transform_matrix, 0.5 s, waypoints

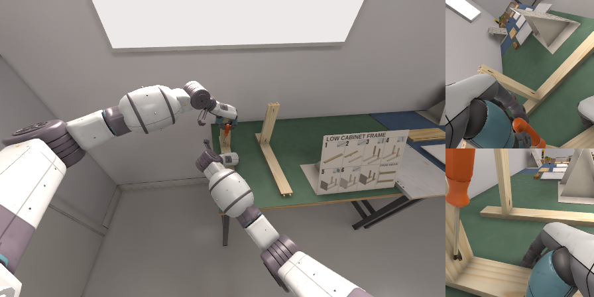R 723 -5 820, 53 9 -84, 15 -99 -1, 34, tips 21 20 153, 21 94 154, 9 56 79. L 767 10 1040, 37 3 -93, -22 97 -6, 5, tips 27 -46 152, 36 -82 156, 8 -63 151. Base. Head 2 46. Camera 126 3 1537, 69 3 -72, 4 -100 0
right matrix: 0.833 0.154 0.532 0.723 0.124 -0.988 0.092 -0.005 0.540 -0.011 -0.842 0.820; gripper: 0.034; thumb: 0.021 0.020 0.153; index: 0.021 0.094 0.154; middle: 0.009 0.056 0.079
left matrix: -0.904 -0.222 0.366 0.767 -0.228 0.973 0.028 0.010 -0.362 -0.058 -0.930 1.040; gripper: 0.005; thumb: 0.027 -0.046 0.152; index: 0.036 -0.082 0.156; middle: 0.008 -0.063 0.151
base: 0.000 0.000 0.000
head: 0.036 0.802

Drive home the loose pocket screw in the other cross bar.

right matrix: 0.833 0.154 0.532 0.723 0.123 -0.988 0.093 -0.005 0.540 -0.012 -0.842 0.820; gripper: 0.019; thumb: 0.023 0.049 0.147; index: 0.026 0.065 0.148
left matrix: -0.908 -0.214 0.360 0.765 -0.239 0.971 -0.028 0.016 -0.344 -0.112 -0.932 1.040; gripper: 0.000; thumb: 0.035 -0.072 0.141; index: 0.030 -0.054 0.146; middle: 0.008 -0.065 0.152
